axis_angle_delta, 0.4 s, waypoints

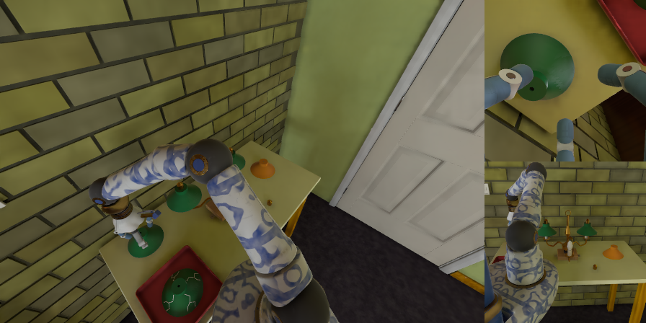R 410 398 154, -2 0 -100, -78 62 1, 67, tips 0 -41 146, 36 21 146, -36 21 147. Base. Camera 19 129 813, 69 -19 -70, -27 -96 0

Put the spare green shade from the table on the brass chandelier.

position: 5.7 3.5 -2.9; rotation: 0.38 -0.92 -0.05 0.7; gripper: 6.7; thumb: 0.0 0.0 0.0; index: 0.0 0.0 0.0; middle: 0.0 0.0 0.0
base: 0.0 0.0 0.0
